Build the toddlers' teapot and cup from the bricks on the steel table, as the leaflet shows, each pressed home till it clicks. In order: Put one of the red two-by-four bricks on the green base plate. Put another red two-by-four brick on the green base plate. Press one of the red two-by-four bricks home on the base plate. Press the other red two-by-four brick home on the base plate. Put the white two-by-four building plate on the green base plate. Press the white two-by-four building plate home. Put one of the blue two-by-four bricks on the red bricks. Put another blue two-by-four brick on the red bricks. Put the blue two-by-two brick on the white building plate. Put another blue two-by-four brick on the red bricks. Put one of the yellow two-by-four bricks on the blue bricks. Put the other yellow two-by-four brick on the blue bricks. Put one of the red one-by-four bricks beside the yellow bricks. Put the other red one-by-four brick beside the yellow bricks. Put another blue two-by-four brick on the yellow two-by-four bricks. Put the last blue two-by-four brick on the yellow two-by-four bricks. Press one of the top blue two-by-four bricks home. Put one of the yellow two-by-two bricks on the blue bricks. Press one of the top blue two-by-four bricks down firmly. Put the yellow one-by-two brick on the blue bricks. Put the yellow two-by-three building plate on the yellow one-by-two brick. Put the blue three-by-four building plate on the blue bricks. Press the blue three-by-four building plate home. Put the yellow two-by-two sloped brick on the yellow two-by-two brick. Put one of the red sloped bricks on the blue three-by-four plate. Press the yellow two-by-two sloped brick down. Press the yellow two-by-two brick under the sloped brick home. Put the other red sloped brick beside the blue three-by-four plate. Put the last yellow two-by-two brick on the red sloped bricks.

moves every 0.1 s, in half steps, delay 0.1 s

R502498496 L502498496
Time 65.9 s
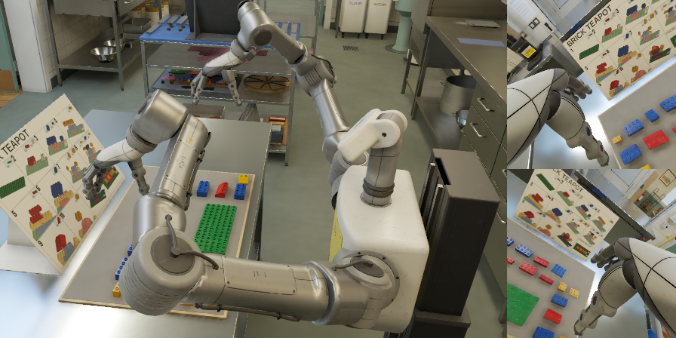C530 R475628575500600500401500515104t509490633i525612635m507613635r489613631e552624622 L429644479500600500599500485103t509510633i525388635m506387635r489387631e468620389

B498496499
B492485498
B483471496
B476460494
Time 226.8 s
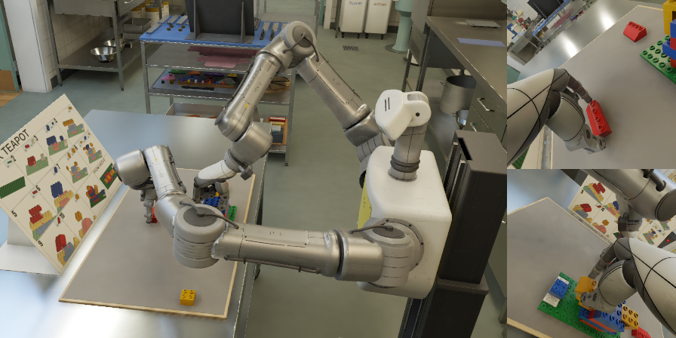C530 R474682519500600500401500512014t515530634i516572635m507548568r489547560e529589586 L431703547500600500493500400045t512491634i517407635m507453580r489456571e475650449

R502498500498500500500t500519494 Lt501497500i500505500
Rt500519494i503480494 Li500505500
R502502500t500519494 Li500504500
Rt500519494 Lt500501500i500501500
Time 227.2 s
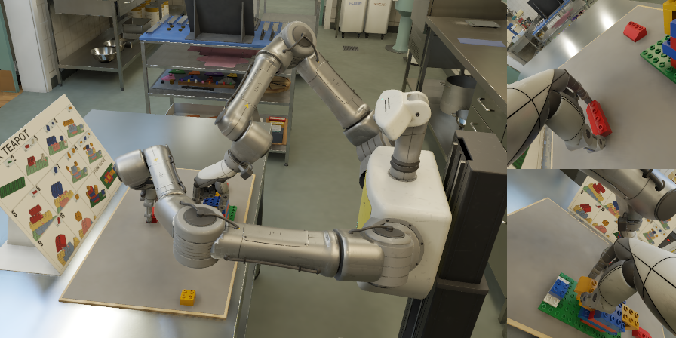C530 R474682519500600500401500512014t515530634i516572635m507548568r489547560e529589586 L431703547500600500493500400041t512489634i516411635m507453580r489456571e475650449

Rt500519494 Lt500489499i501513499m500500498r500500499
Rt500519494 L504498499t501475497i502524496m500500496r500500497
Rt500520494 Lt502466494i503532493r500500497
Rt500520494 Lt502470495i503528494m500500497r500500497
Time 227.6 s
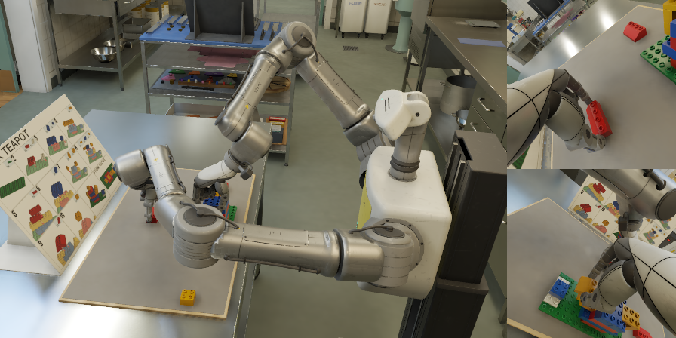C530 R474682519500600500401500512014t515530634i516572635m507548568r489547560e529589586 L431703547500600500493500400039t512488634i516414635m507453578r489456570e475650449

R502502501t501528490i505472489 Lt502473496i503526495m500500497r500500497
R503504503t501530489i505470488 L502498500t501476497i502523496m500500497r500500497
R503508503t501531489i505469488 Lt501478497i501521496m500500497r500500497
R503510503t501531489 Lt501480498i501520497m500500497r500499497
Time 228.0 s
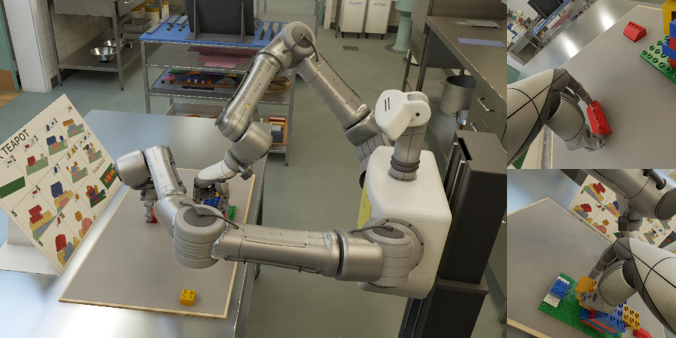C530 R474682519500600500401500512013t515530634i516572635m507548568r489547560e529589586 L431703546500600500493500400038t512488634i517414635m507453574r489456566e475650449

R503508503t501531488 Lt501481498i502519497m500500497r500499497
Rt502532488i493472488 Lt501482498i502518498m500500497r500499497
Rt503532488 Lt501482498i502517498m500499497r500499498
Rt504532488i492472487 Lt501483498r500499499
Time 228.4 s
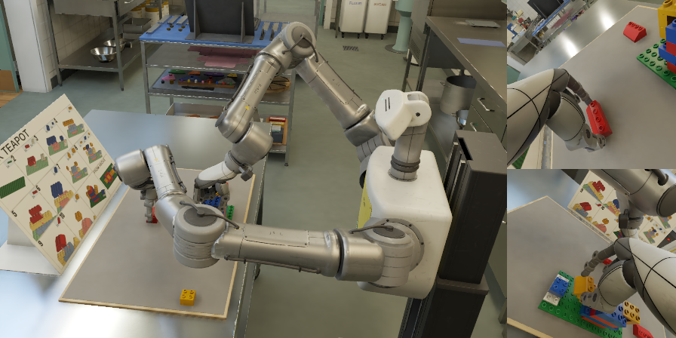C530 R475683519500600500401500513012t515531634i530569635m507548568r489547560e528590586 L431703547500600500493500400038t512488634i516414635m507453570r489455562e475650449

Rt504532488i495470487 Lt501483498r500499499
Rt505532488 Lt500483498
R505506505500500500500t505531488i505470488 Lt500483498
Rt505531488i499469487 Lt500483498
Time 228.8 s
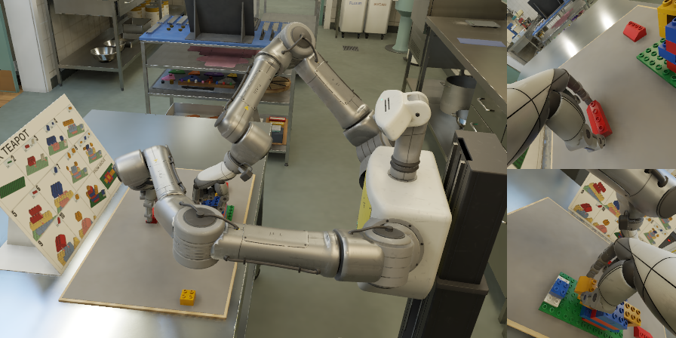C530 R474683519500600499401500512013t515531634i522571636m507548568r489547560e528590586 L431703546500600500493500400039t512488634i517414636m507452568r489454560e475650449

Rt504527491i497470488 L502496500t500483498
R502502501t502511497i498488496 L501474496500496500500t501483498
R502498500502502500500t500499500i497501500 L501442487500490500500t501483499i501516498e504464489
R502496500i494503500 L501422459500486500500t501483499e507452459
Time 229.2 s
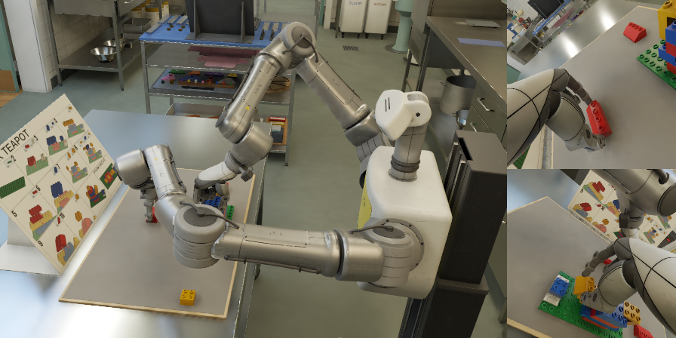C530 R474684519500600499401500513012t515530634i530569635m507548568r489547560e528590587 L431702546500600500494500400039t512488634i517414636m507452568r489454560e475649449

R504498499500500500500i499501500 L499420424500482500500t501483498e512450427
R504498499t500499500e500500500 L494440395500478500500t501482498i502517498e516462402
R504496499t500498500i501501500 L493464381500478500500t501481498i502518497e520476393
R502484500502508500500t499493500i499506500m500499502r500499502 L493484372500478498500t501482498i501518497e526486391
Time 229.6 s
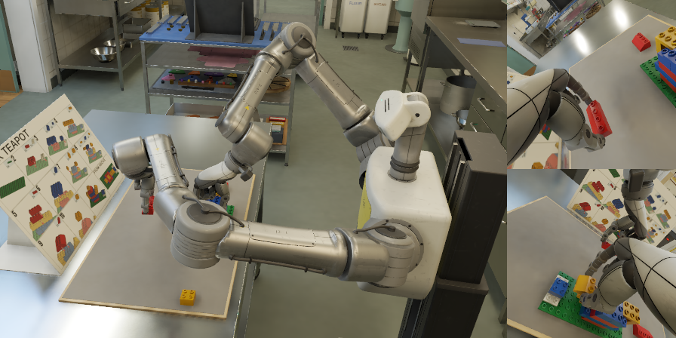C530 R474683519500600500401500513016t515529634i524574636m507548568r489547560e529589586 L430687533499600500507500400039t512488634i517414636m507452568r489454560e478638434

R502470500504520499500t499490500i496512500m500499506r500498506 L492494370500478498500t501482498e531494394
R502466500508536500500t498488500i494514500m500498508r500497507 L494500370500478498500t501482498e536498399
R502472500511548502500t498489500i495513500m500499508r500498507 L494500370500480498500t501482498e540498406
R500478502513554503500t498489500i496511499m500500506r500499505 L493500384500482500500t501482498i502517498e539500421
